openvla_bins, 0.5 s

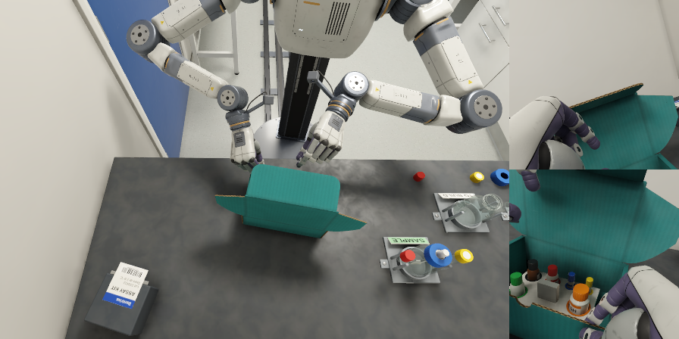R 21 2 833, 44 63 63, -18 75 -63, 0, tips 15 39 124, 17 52 126, 6 45 63, -10 43 56, -22 42 51. L 116 -26 707, -53 73 43, 13 -43 89, 13, tips 15 -27 125, 15 -66 125, 7 -44 74, -10 -40 66, -21 -39 60. Base. Camera 1638, 1 -46 -89

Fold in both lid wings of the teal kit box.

115 118 109 129 129 128 46 127 114 130 125 147 129 128 127 133 128 127 132 128 127 131 173 123 80 168 114 130 35 128 128 128 128 128 128 128 128 128 128 128 128 128 128 128 128 128 128
